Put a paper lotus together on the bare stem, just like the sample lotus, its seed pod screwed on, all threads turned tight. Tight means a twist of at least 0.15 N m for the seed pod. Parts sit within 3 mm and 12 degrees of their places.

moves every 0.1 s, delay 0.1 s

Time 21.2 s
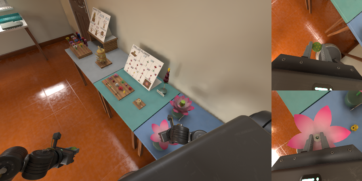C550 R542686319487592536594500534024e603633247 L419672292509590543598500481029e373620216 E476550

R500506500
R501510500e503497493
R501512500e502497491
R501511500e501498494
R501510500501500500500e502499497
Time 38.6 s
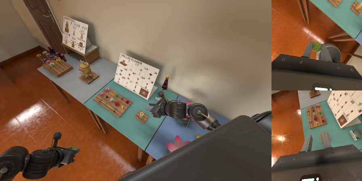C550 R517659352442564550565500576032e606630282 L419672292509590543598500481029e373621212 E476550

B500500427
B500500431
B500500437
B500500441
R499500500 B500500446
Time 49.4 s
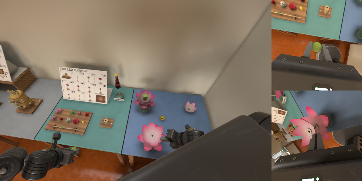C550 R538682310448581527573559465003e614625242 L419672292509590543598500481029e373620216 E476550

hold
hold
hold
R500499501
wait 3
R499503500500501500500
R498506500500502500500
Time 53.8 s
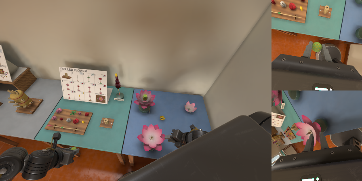C550 R548685313453583530575555464020e601631234 L419672292509590543598500481029e373620216 E476550

R541510546502501488540
R541511545502501488540
R540512544502501488540
R541513544503501488540e504501533
R540514545503501488537e502501531
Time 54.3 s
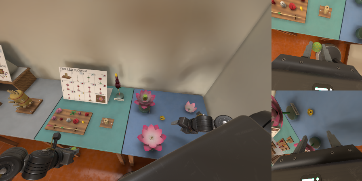C550 R568689334470589533584542465073e610630253 L419672292509590543598500481029e373620216 E476550

R540514544502501489500e501500531
R539514545502501488500
R539515544502501488500
R538516544503501488500
R539516544503501488500
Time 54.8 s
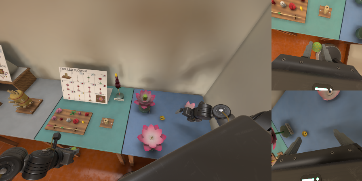C550 R587696356487592536590526465110e611629269 L419673292509590543598500481029e373620215 E476550

R539516544503501488500e498496534
R539516545503501488500e496495536
R537517544502501489500e494494538
R533517540502500489500e492493537
R530515535502500490500
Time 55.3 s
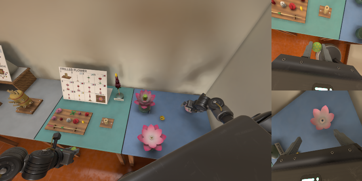C550 R605704377505591540593510464110e610626286 L419672292509590543598500481029e373620216 E476550

R523513526502500492500
R517509518502501494500
R507506509
hold
hold
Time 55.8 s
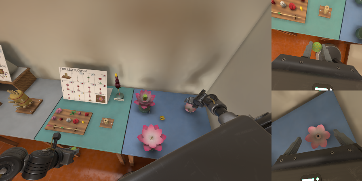C550 R616710389516589542593500464110e606624299 L419672292509590543598500481029e373620215 E476550

hold
R500500500
R500505500
R499512500
R498518499500501500500
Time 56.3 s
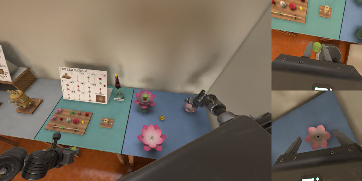C550 R616711389516589542593500464110e606624299 L419672292509590543598500481029e373620216 E476550

R498520499
R499518499
R499513500
R500508500
R500504500
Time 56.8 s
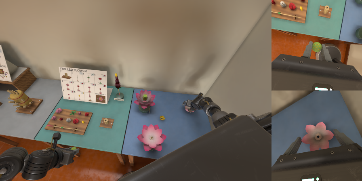C550 R615719389517589542593500463110e601625303 L419672292509590543598500481029e373620215 E476550

R500502500
hold
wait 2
R500500500500500500487
hold
hold
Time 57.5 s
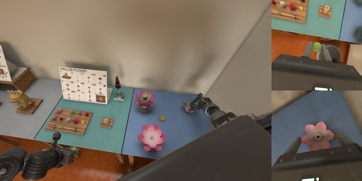C550 R615720389517589542593500463109e600625304 L419672292509590543598500481029e373620216 E476550

hold
hold
hold
R499490499500499500497
R495479497500496500500
R485469491500491500500e523500471
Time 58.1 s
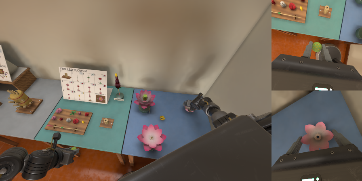C550 R615718389516589542593500464100e601625303 L419673292509590543598499481029e373620215 E476550

R472468485500486500500
R462467480500483500500
R455468479500481500500
R451470478500480500500
R450472477500480500500e511497483
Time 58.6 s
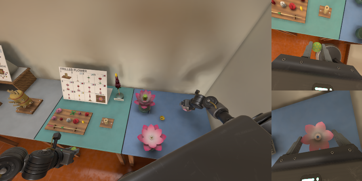C550 R599702381506589545599500488100e611624290 L419672292509590543598500481029e373620216 E476550

R451473476499480501500e508498486
R451474475499481501500
R451475473500480501500
R451477471500480500500
R452478469499480500500e503499497
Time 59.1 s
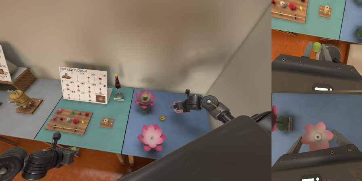C550 R576689369491589545598500520100e616623283 L419673292509590543598500481029e373620216 E476550

R453478467499481501500
R454478465499480501500
R455479462500480501500
R458480461500480500500e499499505
R459482458499481500500e497501506
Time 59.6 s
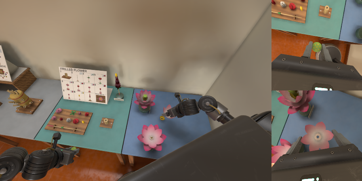C550 R554679352477589540587500550100e618622283 L419672292509590543598500481029e373620216 E476550

R459483457499480500500
R459485455499480500500e498497516
R461488455499480501500e499494521
R462491454499481501500e497494525
R465498457499482500500e492499520
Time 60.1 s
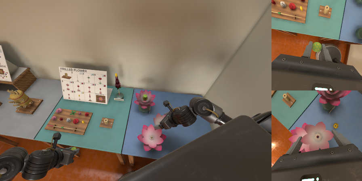C550 R535671331466589531566499575100e617621288 L419672292509590543598500481029e373620216 E476550

R468504463499484500500e489504513
R476512474499487500500e491508497
R485515484499490501500e495510486
R494512492e499507486
R498505497500498500500
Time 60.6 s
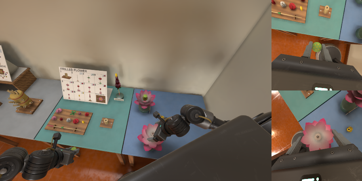C550 R524675318460589522548500588100e613623291 L419673292509590543598499481029e373620215 E476550

R500501500
hold
hold
R499507500
R500514500501501501500
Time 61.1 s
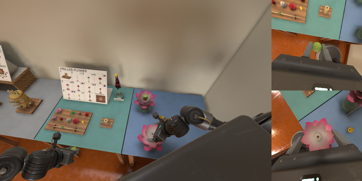C550 R523676317460589521548500588100e612624290 L419672292509590543598499481029e373620216 E476550

R500518500
R501517500
R500514500
R500512500
R500510500
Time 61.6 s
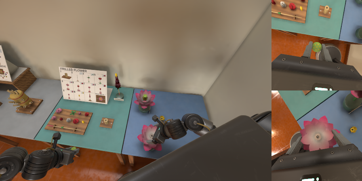C550 R523684317460589522548500588100e612627280 L419672292509590543598500481029e373620216 E476550

R500508500
R501507500
R500507500
R500507500
R499505500
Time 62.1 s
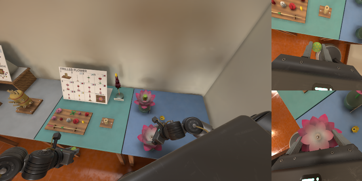C550 R523688317460589522548500588100e611628276 L419672292509590543598500481029e373620216 E476550

R500503500
hold
hold
R500501500500500499511
hold
hold
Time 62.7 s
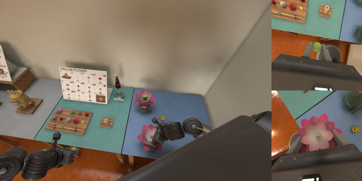C550 R523688318460589523548499588099e611629275 L419672292509590543598500481029e373620216 E476550

hold
R500498500
R500490500
R501481501
R505472509499502500500
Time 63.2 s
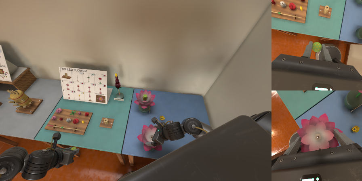C550 R523688317460589523548499588110e611629276 L419672292509590543598500481029e373620216 E476550

R511470519499505500500
R519473533499507499500
R525482542498509499460
R528490548498510499460
R529497548498510499460
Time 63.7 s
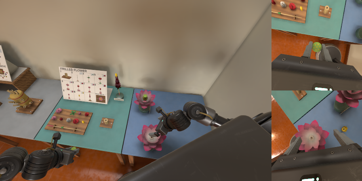C550 R529675328463590525556500583108e615620293 L419672292509590543598500481029e373620216 E476550

R529505548499509499461e505490509
R528512548499509499500
R527521545499510499500
R525528541500510498500
R521537535500510498500
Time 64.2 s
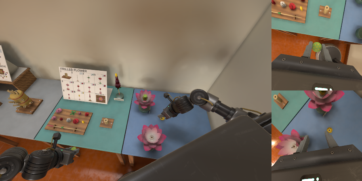C550 R543679352468591528568501573054e617615299 L419672292509590543598500481029e373620216 E476550

R518544530500510499500
R513549522499509499500
R511552516499509499500
R507549510500509498500
R505545506500508498500
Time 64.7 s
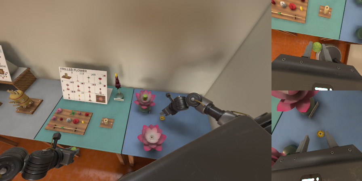C550 R551700365475592530579501561054e610622298 L419672292509590543598500481029e373620216 E476550

R502537503500507499500e480516494
R500528500500505499500
R500517499
hold
hold
